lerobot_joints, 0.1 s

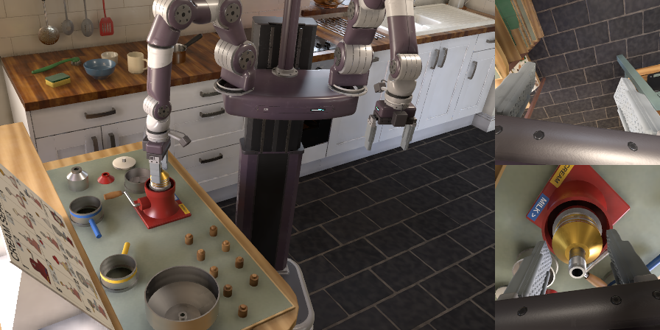R joints 57 23 50 102 0 5 48, 217 -427 159, 0 0 -100, 97 -26 0, 66. L joints 2 13 14 112 0 41 -1, 405 197 363, 0 0 -100, 0 100 0, 94. Torso joints 924. Base. Camera 1521 -371 1012, -84 14 -53, 12 99 6
{"right_j1.pos": 56.6, "right_j2.pos": 22.5, "right_j3.pos": 49.7, "right_j4.pos": 102.3, "right_j5.pos": 0.4, "right_j6.pos": 5.2, "right_j7.pos": 47.8, "right_grip.pos": 70, "left_j1.pos": 1.5, "left_j2.pos": 13.1, "left_j3.pos": 14.1, "left_j4.pos": 111.6, "left_j5.pos": 0.0, "left_j6.pos": 41.3, "left_j7.pos": -1.5, "left_grip.pos": 100, "t1.pos": 924.1, "forward.pos": 0.0, "left.pos": 0.0, "turn_left.pos": 0.0}

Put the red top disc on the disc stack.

{"right_j1.pos": 56.8, "right_j2.pos": 18.2, "right_j3.pos": 48.1, "right_j4.pos": 105.4, "right_j5.pos": 0.2, "right_j6.pos": 8.0, "right_j7.pos": 47.8, "right_grip.pos": 70, "left_j1.pos": 1.6, "left_j2.pos": 13.1, "left_j3.pos": 14.1, "left_j4.pos": 111.6, "left_j5.pos": 0.0, "left_j6.pos": 41.2, "left_j7.pos": -1.6, "left_grip.pos": 100, "t1.pos": 924.2, "forward.pos": -0.2, "left.pos": -0.1, "turn_left.pos": 0.0}
